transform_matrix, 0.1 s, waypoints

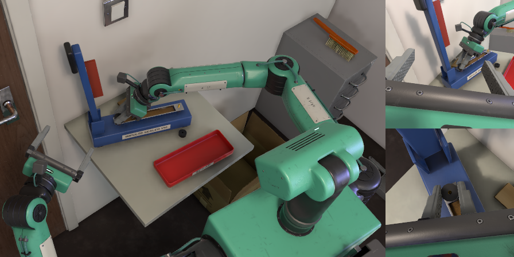R 682 101 95, 27 52 -81, 89 -46 0, 26. L 528 315 293, 67 -74 -7, -72 -62 -30, 110. Base. Camera -93 466 1216, 45 -40 -80, -53 -84 12
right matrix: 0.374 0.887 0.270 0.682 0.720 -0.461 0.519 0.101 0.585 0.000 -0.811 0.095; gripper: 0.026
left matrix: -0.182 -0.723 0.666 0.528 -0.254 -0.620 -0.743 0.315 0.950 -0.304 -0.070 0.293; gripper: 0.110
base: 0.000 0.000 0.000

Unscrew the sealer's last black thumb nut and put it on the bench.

right matrix: -0.145 0.984 -0.107 0.683 0.799 0.180 0.574 0.101 0.584 -0.002 -0.812 0.097; gripper: 0.016
left matrix: -0.183 -0.723 0.666 0.528 -0.255 -0.619 -0.743 0.314 0.949 -0.306 -0.071 0.293
base: 0.000 0.000 -0.001
